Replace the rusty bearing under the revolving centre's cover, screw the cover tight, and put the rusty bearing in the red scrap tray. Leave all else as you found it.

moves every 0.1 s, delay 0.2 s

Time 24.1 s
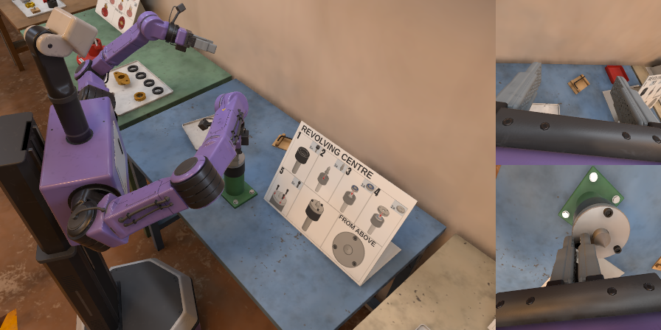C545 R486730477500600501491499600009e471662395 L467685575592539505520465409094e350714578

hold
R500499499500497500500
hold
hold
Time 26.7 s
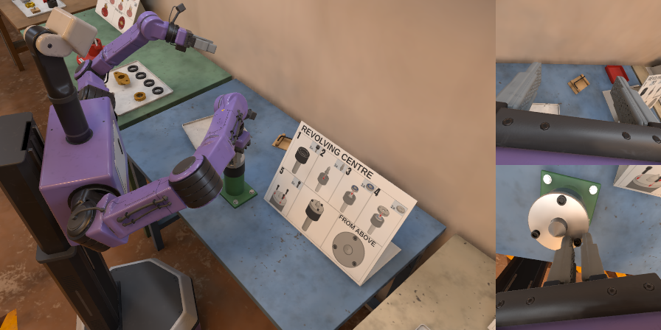C545 R485730477500600500582500443014e470661395 L467685575592539505520465409094e350714578

R502499502500569501500
R504500500500569501500
R504500499500568500500
R502500498500568500500
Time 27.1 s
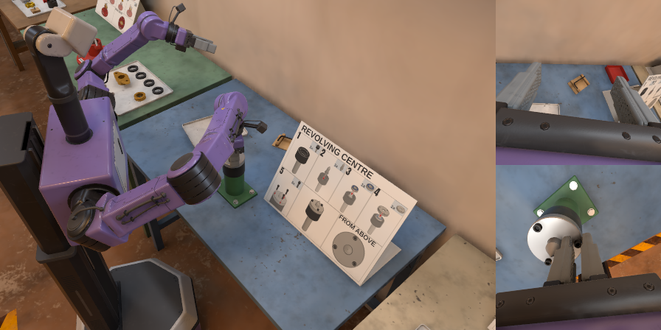C545 R486730477500600500513500401014e469660396 L467685575592539505520465409094e350714578

R500500498500568500500
R499500498500569500500
R499500498500569500500e496494501
R498499500500569500500
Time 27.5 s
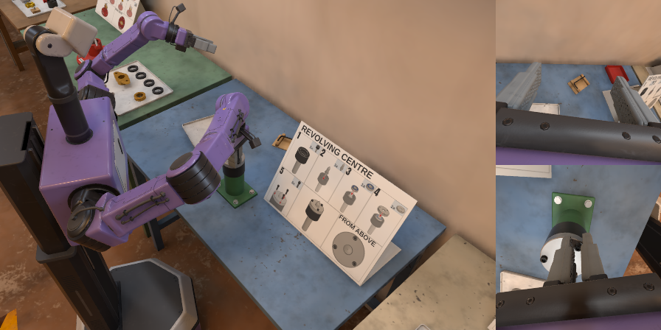C545 R486730477500600501436500423014e469659396 L467685575592539505520465409094e350714578

R498500502500569501500
R498500503500556501500
R500500502500534501500
R500499501500513500500
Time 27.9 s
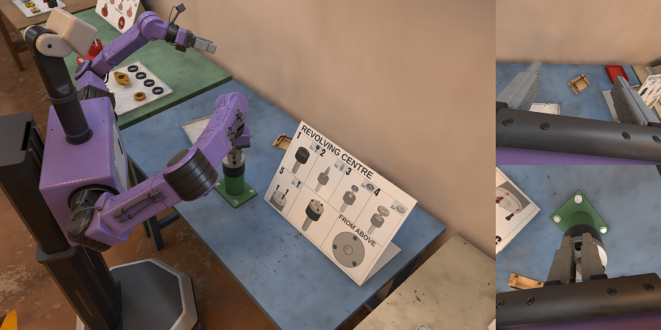C545 R486730477500600500400500495014e468657396 L467685575592539505520465409094e350714578

hold
hold
R500500500500500500500
R500500500500500500486
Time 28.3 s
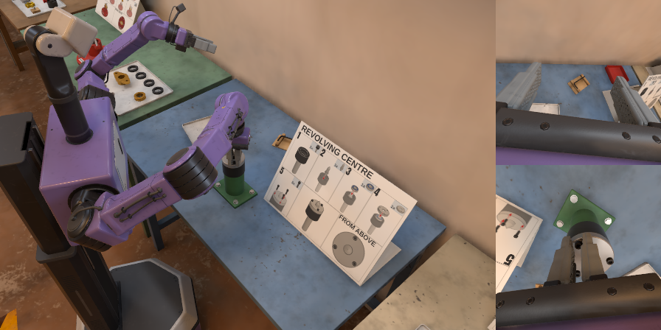C545 R486730477500600500401500515014e468657397 L467685575592539505520465409094e350714578

hold
hold
hold
R500500500500487500500
R500500500500463500500
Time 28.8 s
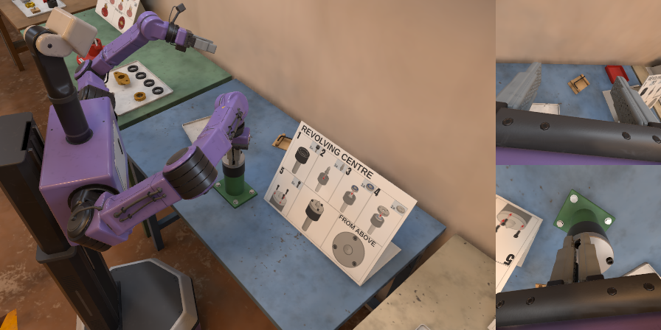C545 R486730477500600500401500515009e468657397 L467685575592539505520465409094e350714578

R500501500500440500500
R500500500500429500500
R500500500500426500500
R500500500500426500500
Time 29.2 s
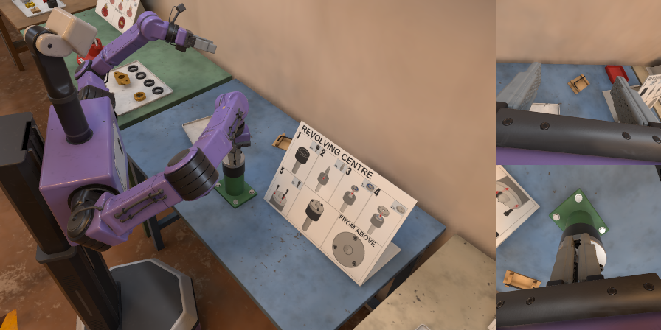C545 R486730477500600500405500469009e468658397 L467685575592539505520465409094e350714578

R500500500500425500500
R499500500500426500500
R499500500500426500500
R499500500500426500500
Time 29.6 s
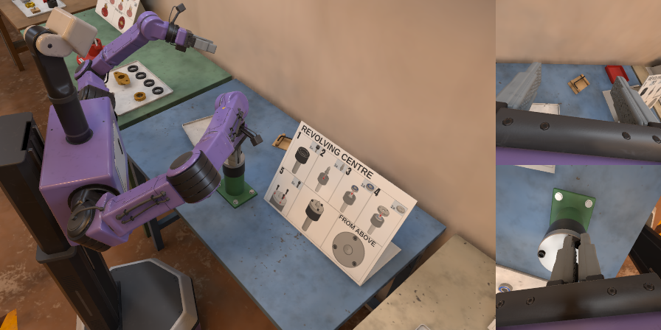C545 R486730477500600500464500407009e469659397 L467685575592539505520465409094e350714578

R499500499501425500500e501501499
R499500499501425500500
R499500499500425500500
R500500499500426500500
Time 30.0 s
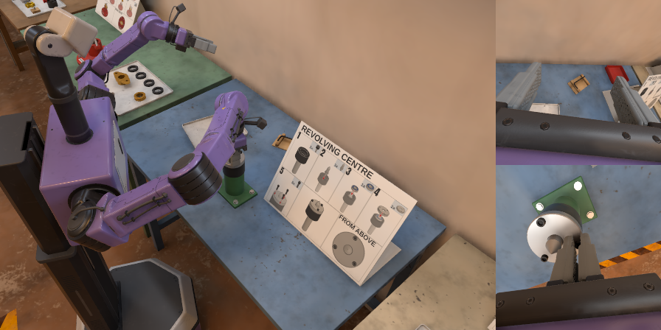C545 R486730477500600500551500414009e470660396 L467685575592539505520465409094e350714578

R500500499500426500500
R500500500500426500500
R500500500500426500500
R500500500500426500500
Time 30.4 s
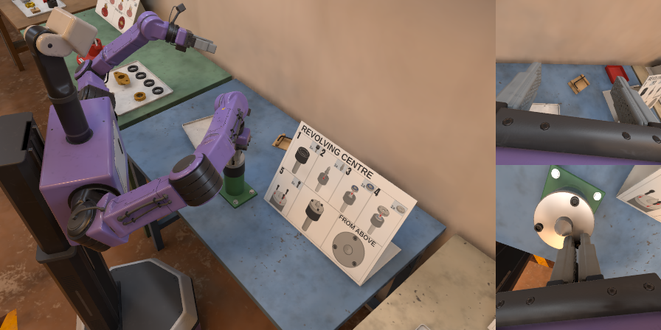C545 R486730477500600500599500486009e470661396 L467685575592539505520465409094e350714578

R500500500500426500500
R500500500500425500500
R500500499500425500500
R500500499500425500500
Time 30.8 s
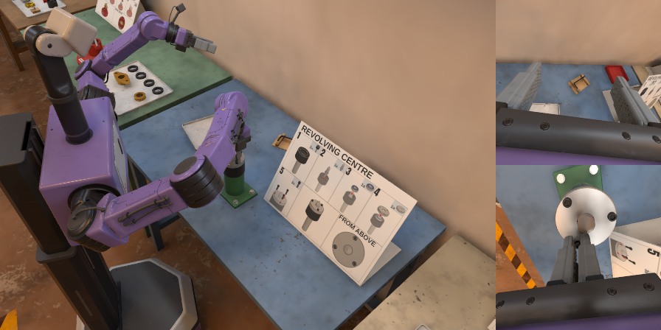C545 R486730477500600500573500568009e471662396 L467685575592539505520465409094e350714578

R500500499500426500500
R500500499500426500500
R500500499500439500500
R500500499500463500500
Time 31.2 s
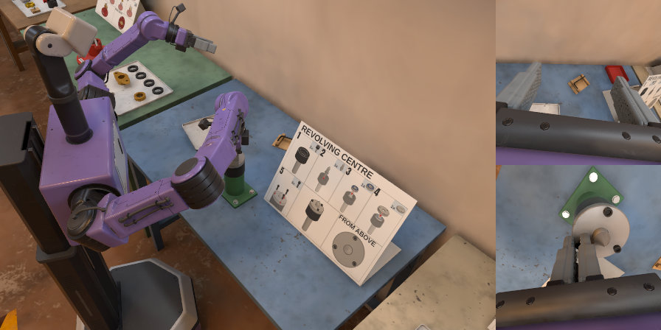C545 R486730477500600500492500600009e471662395 L467685575592539505520465409094e350714578

hold
hold
hold
R500500500500500500510
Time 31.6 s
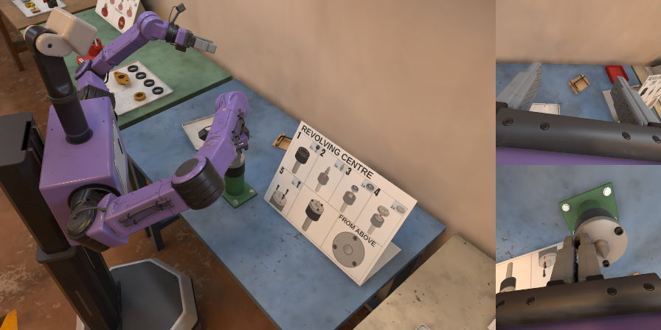C545 R486730477500600500450499587009e471663395 L467685575592539505520465409094e350714578

R500500500500500500505
hold
hold
R499500500500503500500
R500500500500523500500
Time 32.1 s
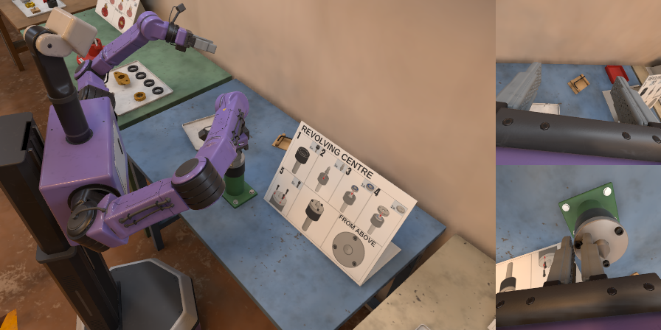C545 R486730477500600500450499587014e471663395 L467685575592539505520465409094e350714578

R500501499500545500500e498496501
R502500499500562500500
R502500499500567500500
R502500499500569500500
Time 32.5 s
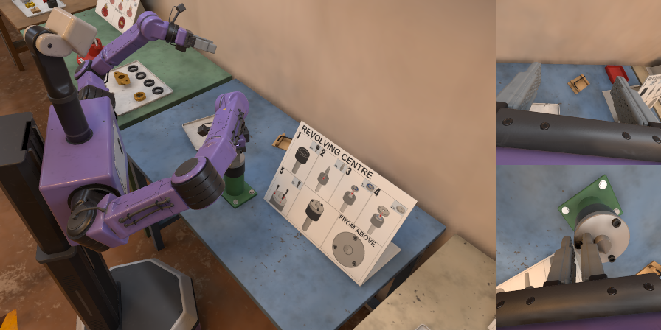C545 R486730477500600500480500598014e471663395 L467685575592539505520465409094e350714578

R501500498500569500500
R500500498500569500500
R499500498500568500500
R498500499500569500500
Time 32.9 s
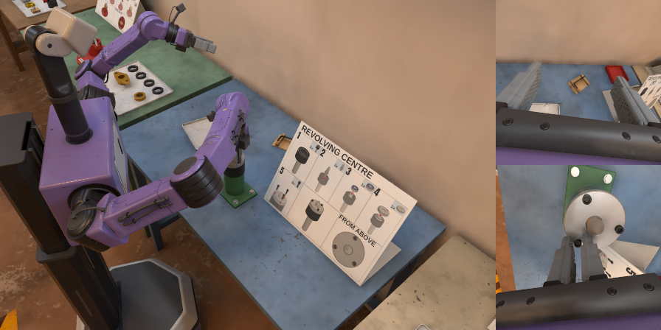C545 R486730477500600500559500581014e471662395 L467685575592539505520465409094e350714578

R498500499500569500500
R498500499500569500500
R498500500500568500500
R498500500500568500500
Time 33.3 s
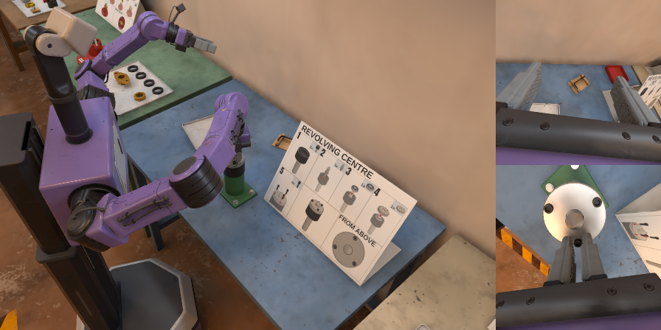C545 R486730476500600500599500511014e470661395 L467685575592539505520465409094e350714578

R498500501500569500500e497496502
R499500501500569500500
R500500502500569500500
R502499502500568500500
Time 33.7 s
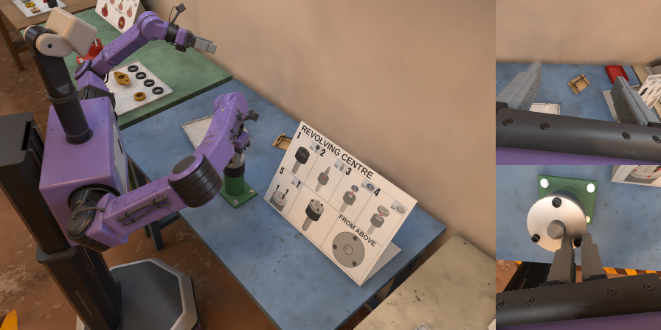C545 R485730477500600500576500435014e470661395 L467685575592539505520465409094e350714578

R503500501500568500500
R504500500500569500500
R503500499500569500500
R501500498500569500500
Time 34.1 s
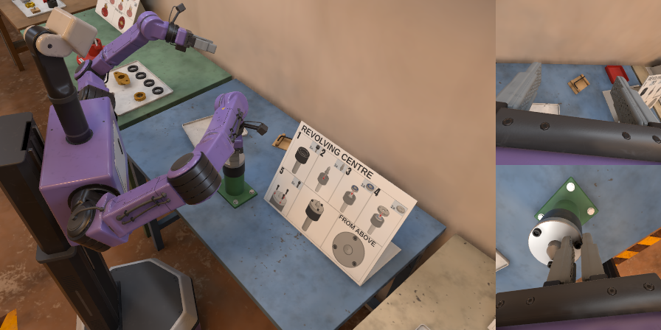C545 R486730477500600500503500400014e469660396 L467685575592539505520465409094e350714578

R500500498500568500500e497494500
R499500498500569500500
R498499499500569500500
R498499501500569500500
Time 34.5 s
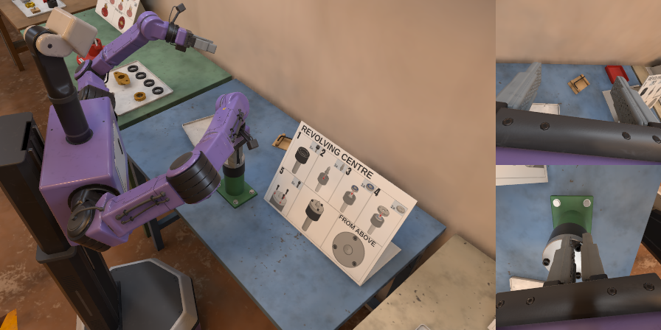C545 R486730477500600500428500430014e469659396 L467685575592539505520465409094e350714578

R498500502500565500500
R499500502500545500500
R500500501500523500500
hold
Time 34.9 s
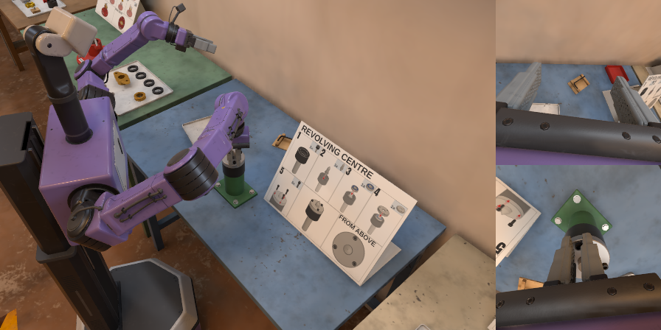C545 R486730477500600500400500504014e468657397 L467685575592539505520465409094e350714578

R500500500
hold
R500500500500500500486
hold
R500500500
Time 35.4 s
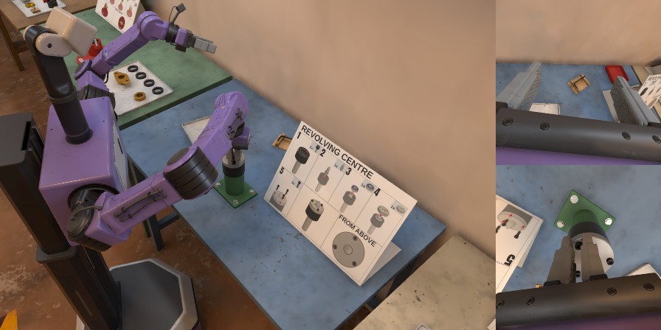C545 R486730477500600500401500515014e468657397 L467685575592539505520465409094e350714578

hold
R500500500500496500500
R500500500500475500500
R500500500500451500500
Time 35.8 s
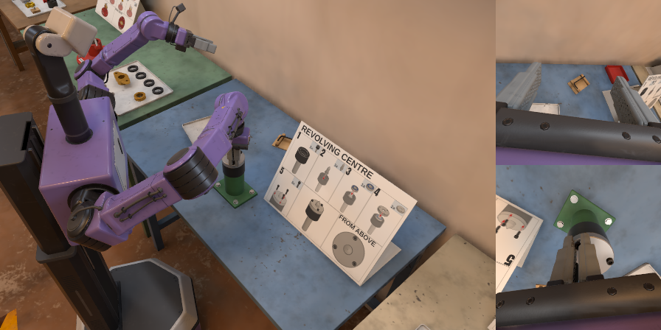C545 R486730477500600500401500515009e468657397 L467685575592539505520465409094e350714578

R500500500500433500500
R500500500500427500500
R499500500500426500500
R499500500500425500500
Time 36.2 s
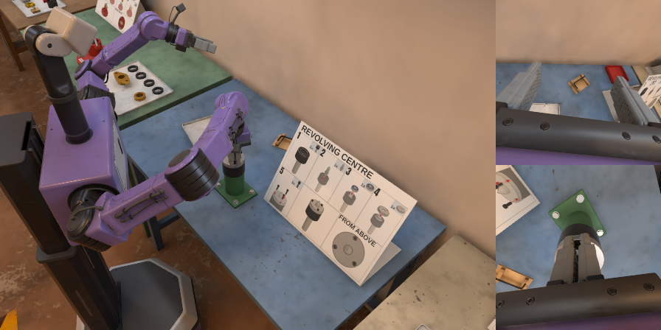C545 R486730477500600500409500460009e468658397 L467685575592539505520465409094e350714578

R499500500500425500500
R499500500500425501500
R499500500500426501500
R499500500500426501500
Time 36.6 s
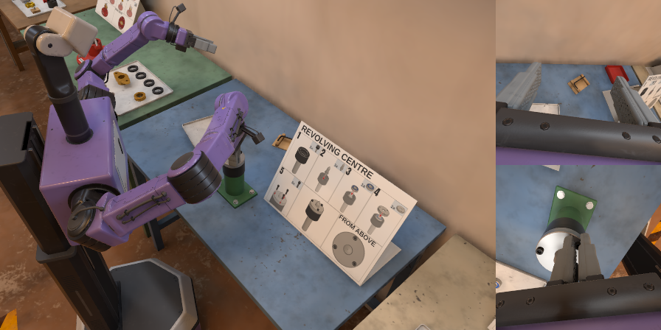C545 R486730477500600500475500403009e469659396 L467685575592539505520465409094e350714578

R499500500501426500500
R499500500501426500500
R499500500501426500500
R499500499500426500500
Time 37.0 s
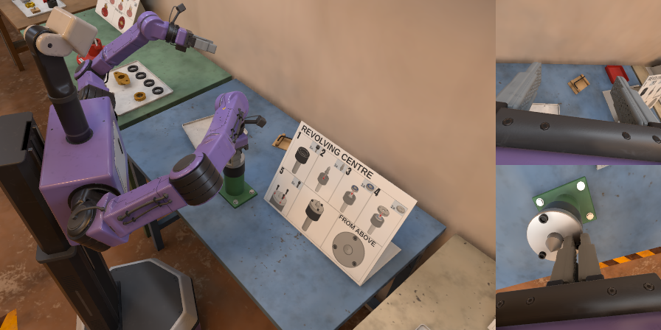C545 R486730477500600500560500420009e470661396 L467685575592539505520465409094e350714578

R499500499500425500500e499499500
R500500499500425500500
R500500499500425500500
R500500499500426500500
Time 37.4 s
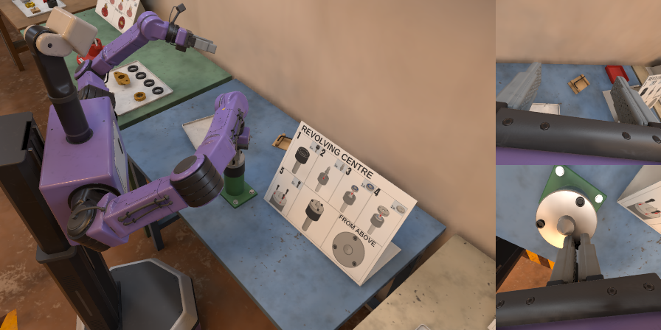C545 R486730477500600500600500497009e471661396 L467685575592539505520465409094e350714578

R500500499500426500500
R500500500500426500500
R500500500500426500500
R500500500500426500500
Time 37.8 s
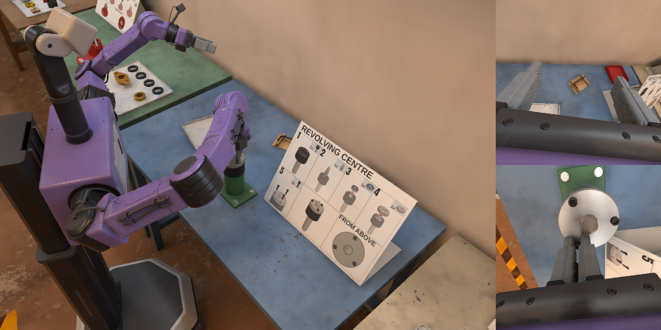C545 R486730477500600500565500576009e471662396 L467685575592539505520465409094e350714578

R500500500500425500500
R500500500500429500500
R500500500500450500500
hold
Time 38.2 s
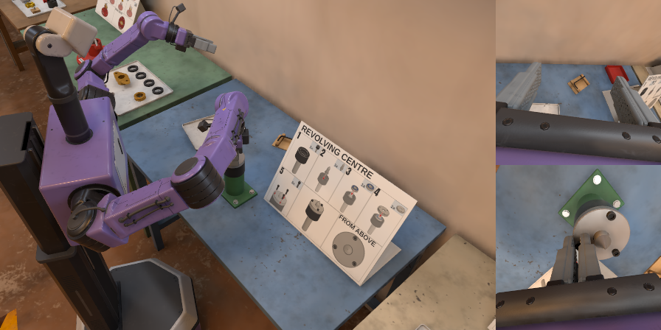C545 R486730477500600500481500598009e471662396 L467685575592539505520465409094e350714578

R500500500500493500500
hold
hold
R500500500500500500510
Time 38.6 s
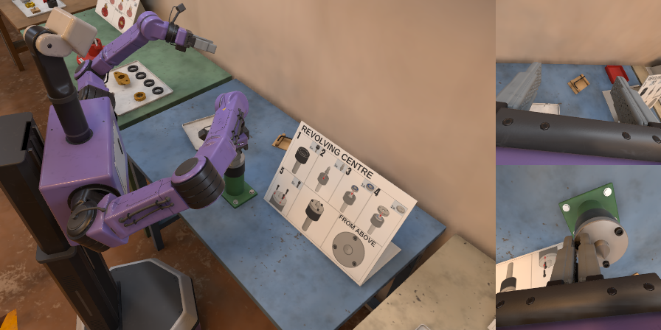C545 R486730477500600500450500587009e471663396 L467685575592539505520465409094e350714578

R500500500500500500505
hold
hold
R500500500500504500500
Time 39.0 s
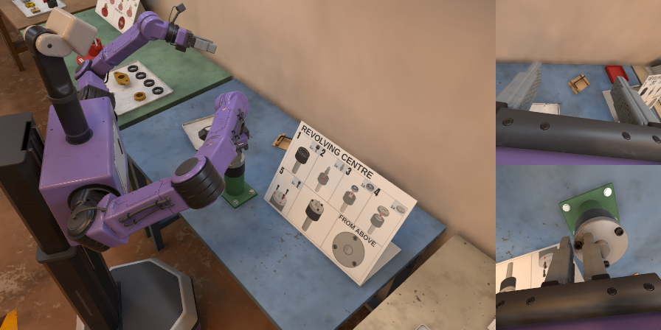C545 R486730477500600500450500587014e471663396 L467685575592539505520465409094e350714578

R500500500500523500500
R500500500500546500500
R501500499500562500500
R502500499500568500500
